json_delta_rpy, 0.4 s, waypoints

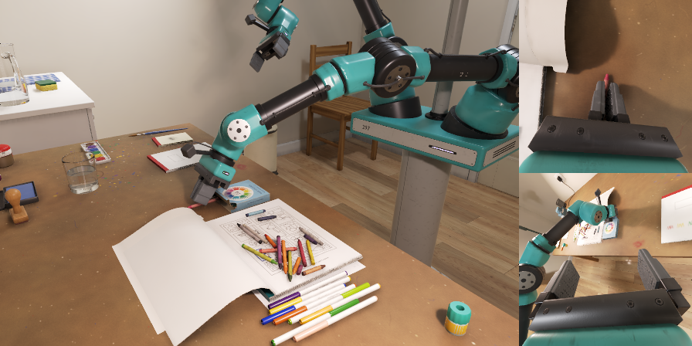R 508 -289 298, 75 46 -47, 20 -84 -51, 94. L 874 -99 23, 58 -7 -82, -12 -99 0, 7. Camera 1281 663 472, -56 -72 -41, -79 62 -1

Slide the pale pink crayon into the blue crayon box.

{"right": {"position": {"x": 0.2, "y": 0.0, "z": -0.1}}, "left": {"position": {"x": -0.4, "y": 0.1, "z": 1.3}, "grip": 0.23}}
